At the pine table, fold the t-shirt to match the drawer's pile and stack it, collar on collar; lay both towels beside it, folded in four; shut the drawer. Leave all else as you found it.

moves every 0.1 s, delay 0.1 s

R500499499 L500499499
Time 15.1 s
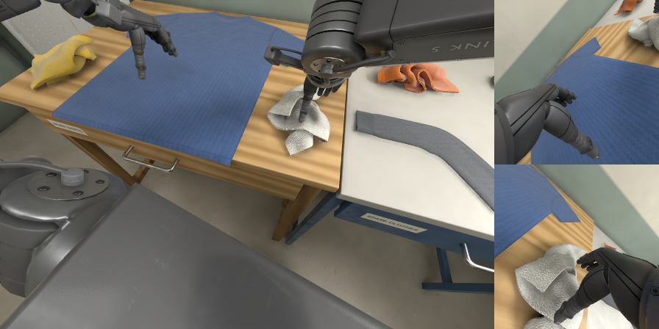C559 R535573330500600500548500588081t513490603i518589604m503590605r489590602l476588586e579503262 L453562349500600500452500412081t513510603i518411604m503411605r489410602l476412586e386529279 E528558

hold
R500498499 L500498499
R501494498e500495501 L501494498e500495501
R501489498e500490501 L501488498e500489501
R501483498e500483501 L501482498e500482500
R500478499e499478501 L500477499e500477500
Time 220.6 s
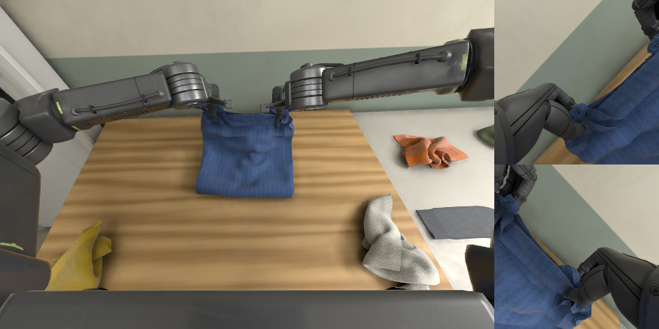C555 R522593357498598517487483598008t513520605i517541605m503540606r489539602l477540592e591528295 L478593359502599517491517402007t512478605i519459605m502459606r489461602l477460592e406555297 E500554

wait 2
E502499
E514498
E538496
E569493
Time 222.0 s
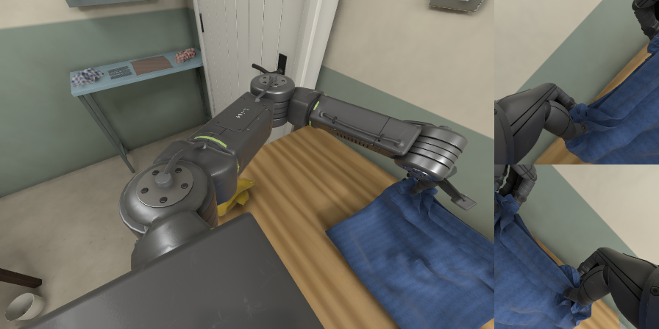C548 R626596262515598509583483553008t513520605i517541605m503540606r489539602l477540592e599530174 L609596303516599506407517467007t512478605i519459605m502459606r489461602l477460592e522558343 E565548

E571492
hold
hold
hold
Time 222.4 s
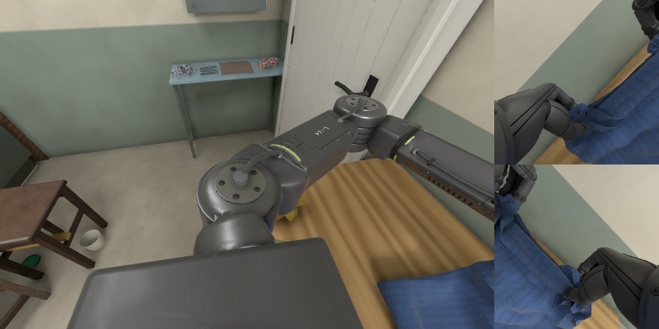C547 R630597223517598505595483526008t513520605i517541605m503540606r489539602l477540592e578531146 L627597267517599500402517496007t512478605i519459605m502459606r489461602l477460592e556559331 E582546

hold
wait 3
E497500
E480500
E454500
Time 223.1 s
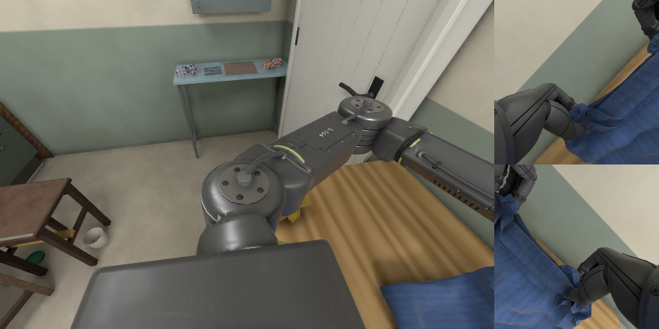C546 R630597222517598504595483525008t513520605i517541605m503540606r489539602l477540592e577531146 L627597266517599500402517497007t512478605i519459605m502459606r489461602l477460592e557559330 E583546

E422500
E392500
E368500
E351500
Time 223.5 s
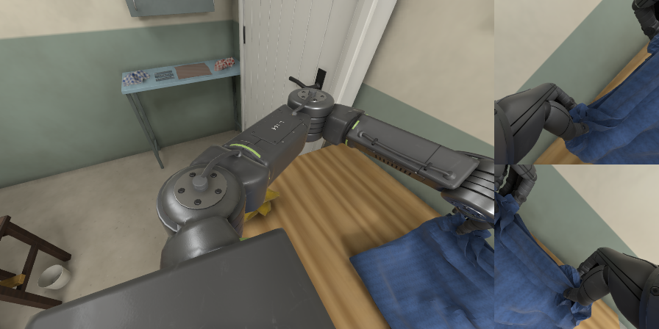C546 R627597258515598509584483551008t513520605i517541605m503540606r489539602l477540592e597531170 L612597299516599505406517469007t512478605i519459605m502459606r489461602l477460592e526559342 E567546

E344500
E346500
E358500
E378500
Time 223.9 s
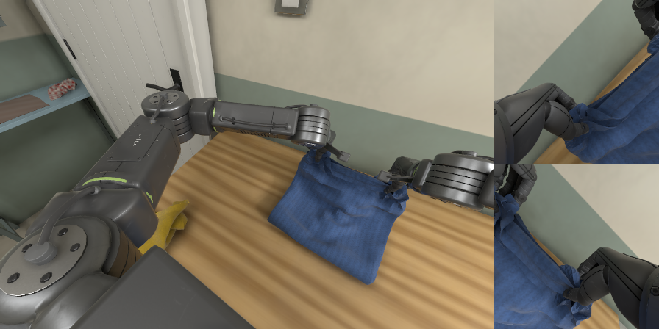C547 R582597329506598516536483592008t513520605i517541605m503540606r489539602l477540592e612531241 L544597352510599514445517418007t512478605i519459605m502459606r489461602l477460592e450559333 E529546

E406500
E439500
hold
hold
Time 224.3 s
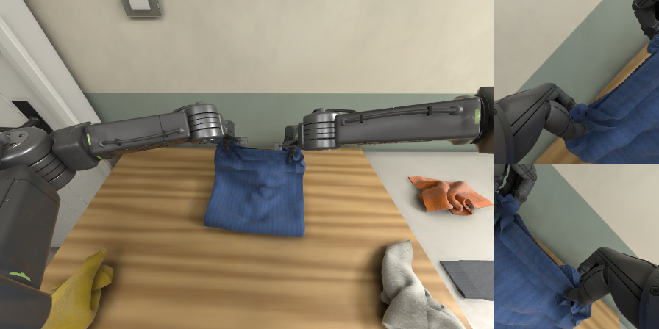C547 R528597354499598517491483598008t513520605i517541605m503540606r489539602l477540592e594531289 L484597359503599517487517402007t512478605i519459605m502459606r489461602l477460592e409559300 E503546

hold
hold
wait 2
R500498499501500500500 L500497499501500500500
R500489500503500501500t501519495i499490496m501493497 L500488500503500500500t502480494i498509496m502507496e499490500
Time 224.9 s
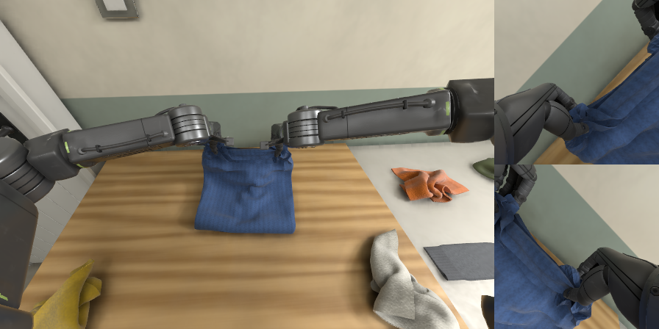C547 R522597355498598517487483598008t513520605i517541605m503540606r489539602l477540592e591531293 L478597358502599517491517402007t512478605i519459605m502459606r489461602l477460592e405559296 E500546

R501478502506500501500t501520494i499489495m501493496 L500478501506500500500t502479494i498510496m502508496e499481499
R501469502508500501500t501520494e504490492 L500470501508501499500e497479498
R501466502509500501500e503489492 L500466501509501499500
R501465503510500501500m499492496e504488492 L500465501510501499500
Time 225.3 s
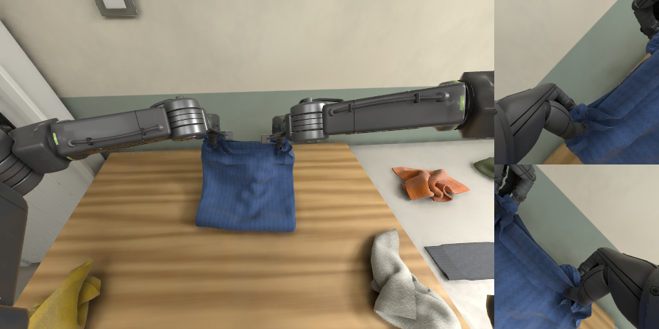C547 R523589356497597524487476596007t514521605i517541605m505541607r489539602l477540592e592529292 L478589358502597523491523403006t513478605i518459605m505459607r489461602l477460592e405553295 E500546

R500465503510500501500e505490492 L500465501510501499500
R500465503510500502500e504491492 L500466502510501499500
R500465503509500502500e504492493 L500465502509501499500
R501466503509500501500e503491493 L500465501509501499500
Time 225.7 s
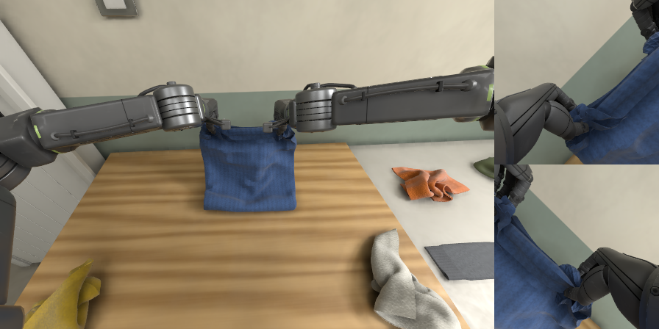C547 R523578358495594534487466593007t513522605i517542605m502541607r489539602l477540592e594525289 L478578360504594534490534407006t513478605i518459605m505459607r489461602l477460592e404549294 E500546

R501465503509500501500e503491493 L500465501510501499500
R501466503510500501500e502491493 L500466501510501499500
R500465503510500502500 L500466502510501499500
R500466503510500502500 L500465502510501499500
